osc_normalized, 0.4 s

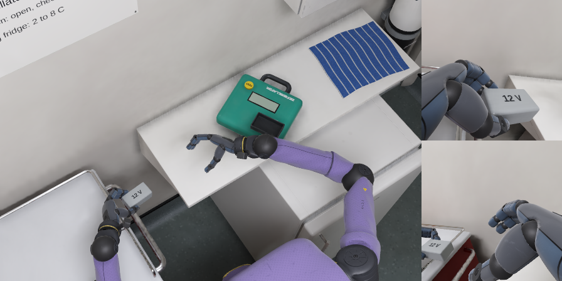R 589 -122 1096, 4 82 -57, 99 5 14, 70, tips 17 -3 106, 26 83 106, 7 83 106. L 611 117 1019, 13 -80 -58, -99 -15 -1, 40, tips 16 -10 106, 26 -66 107, 7 -66 107. Camera -53 322 2676, 38 -28 -88, -55 -83 3

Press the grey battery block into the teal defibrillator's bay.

[0.035, 0.238, -0.172, -0.041, -0.005, 0.069, -0.70, 0.000, 0.000, 0.000, 0.000, 0.000, 0.000, 0.000, 0.000, 0.000, -0.045, -0.373, 0.022, 0.011, -0.011, -0.163, 0.40, 0.000, 0.020, 0.006, 0.000, -0.013, 0.006, 0.000, -0.006, 0.000]
